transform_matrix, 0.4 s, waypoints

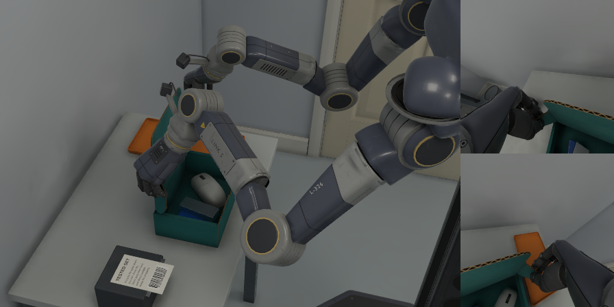R 574 -132 196, 3 26 -96, 70 -69 -16, 0, tips 15 38 124, 22 51 126, 4 52 125, -13 51 122, -28 49 109. L 575 127 196, 5 -26 -96, -70 -70 15, 0, tips 14 -37 124, 21 -50 126, 4 -52 124, -13 -52 122, -28 -49 109. Base. Camera 184 1006 1121, 19 -72 -66, -96 -26 1
right matrix: 0.712 0.701 0.034 0.574 0.670 -0.694 0.262 -0.132 0.207 -0.163 -0.965 0.196; gripper: 0.000; thumb: 0.015 0.038 0.124; index: 0.022 0.051 0.126; middle: 0.004 0.052 0.125; ring: -0.013 0.051 0.122; little: -0.028 0.049 0.109
left matrix: 0.712 -0.701 0.046 0.575 -0.669 -0.697 -0.259 0.127 0.213 0.153 -0.965 0.196; gripper: 0.000; thumb: 0.014 -0.037 0.124; index: 0.021 -0.050 0.126; middle: 0.004 -0.052 0.124; ring: -0.013 -0.052 0.122; little: -0.028 -0.049 0.109
base: 0.000 0.000 0.000

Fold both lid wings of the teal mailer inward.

right matrix: 0.880 0.468 0.082 0.567 0.423 -0.850 0.313 -0.122 0.216 -0.241 -0.946 0.195; thumb: 0.018 0.050 0.120; index: 0.020 0.042 0.123; middle: 0.004 0.050 0.123; ring: -0.012 0.048 0.121; little: -0.027 0.049 0.109
left matrix: 0.880 -0.467 0.087 0.567 -0.421 -0.850 -0.316 0.116 0.221 0.242 -0.945 0.196; thumb: 0.017 -0.048 0.120; index: 0.020 -0.043 0.123; middle: 0.004 -0.050 0.124; ring: -0.012 -0.047 0.120; little: -0.027 -0.049 0.109
